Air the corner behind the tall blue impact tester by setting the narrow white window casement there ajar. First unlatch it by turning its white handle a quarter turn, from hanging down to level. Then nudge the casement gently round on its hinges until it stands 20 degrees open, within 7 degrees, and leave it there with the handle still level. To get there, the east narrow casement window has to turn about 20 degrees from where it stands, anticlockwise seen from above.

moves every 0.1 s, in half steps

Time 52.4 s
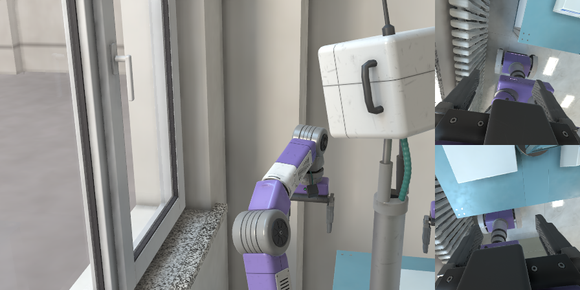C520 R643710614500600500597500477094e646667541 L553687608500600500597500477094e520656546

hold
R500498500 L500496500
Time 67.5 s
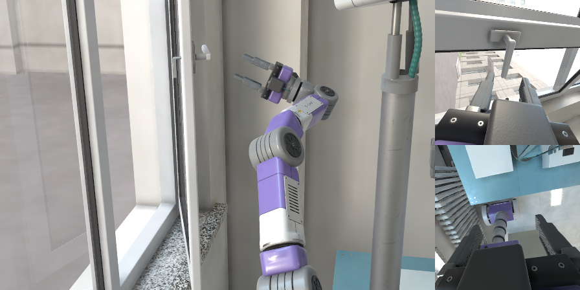C520 R643658614500600500597500477094e646614541 L513595660410461518541409504046e531626583

done
